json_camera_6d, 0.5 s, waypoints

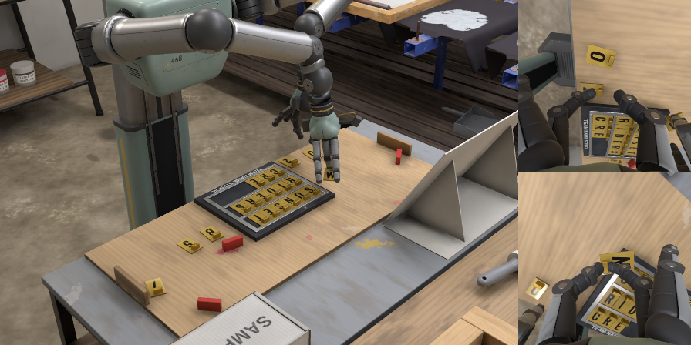R 190 -24 1788, 20 88 43, -19 47 -86, 2, tips 0 -10 144, 23 87 141, 0 11 146, -23 85 142. L 133 -102 1911, 1 87 50, 68 36 -63, 26, tips 0 23 145, 23 -102 129, 0 -21 146, -23 -102 129. Base. Camera 987, -3 -86 -51
{"right": {"position": [0.190, -0.024, 1.788], "rotation": [0.961, -0.086, -0.264, -0.195, 0.467, -0.863], "gripper": 0.002, "thumb": [0.000, -0.010, 0.144], "index": [0.023, 0.087, 0.141], "middle": [0.000, 0.011, 0.146], "ring": [-0.023, 0.085, 0.142]}, "left": {"position": [0.133, -0.102, 1.911], "rotation": [0.729, -0.345, 0.591, 0.684, 0.360, -0.634], "gripper": 0.026, "thumb": [0.000, 0.023, 0.145], "index": [0.023, -0.102, 0.129], "middle": [0.000, -0.021, 0.146], "ring": [-0.023, -0.102, 0.129]}, "base": [0.000, 0.000, 0.000]}

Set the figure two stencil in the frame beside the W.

{"right": {"position": [0.044, -0.009, 1.771], "rotation": [0.422, 0.295, -0.857, -0.904, 0.205, -0.375], "gripper": 0.000, "thumb": [0.000, 0.009, 0.134], "index": [0.023, 0.089, 0.140], "middle": [0.000, -0.019, 0.128], "ring": [-0.023, 0.080, 0.145]}, "left": {"position": [0.113, -0.094, 1.902], "rotation": [0.729, -0.336, 0.596, 0.685, 0.363, -0.632], "gripper": 0.026, "thumb": [0.000, 0.023, 0.145], "index": [0.023, -0.102, 0.130], "middle": [0.000, -0.020, 0.146], "ring": [-0.023, -0.102, 0.129]}, "base": [0.000, 0.000, 0.000]}
